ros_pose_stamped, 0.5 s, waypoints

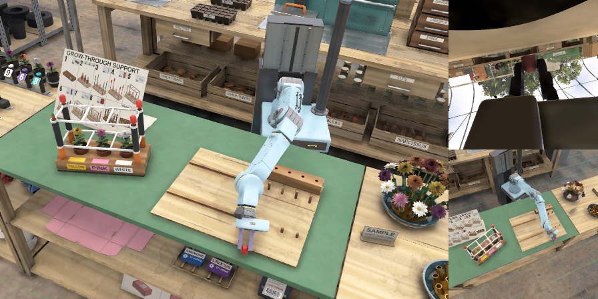R 908 -185 38, 84 -4 -55, 5 100 0, 20. Base. Camera 1715 -239 1064, -78 -2 -63, -7 100 5
pose: {position: {x: 0.9085, y: -0.1852, z: 0.0384}, orientation: {x: 0.022, y: 0.879, z: -0.011, w: 0.476}}
gripper: {position: 0.0205}
base: {forward: 0.0000, left: 0.0000, turn_left: 0.000}

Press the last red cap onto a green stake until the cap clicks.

pose: {position: {x: 0.9018, y: -0.1848, z: 0.0533}, orientation: {x: 0.022, y: 0.879, z: -0.011, w: 0.476}}
gripper: {position: 0.0000}
base: {forward: 0.0000, left: -0.0001, turn_left: 0.000}
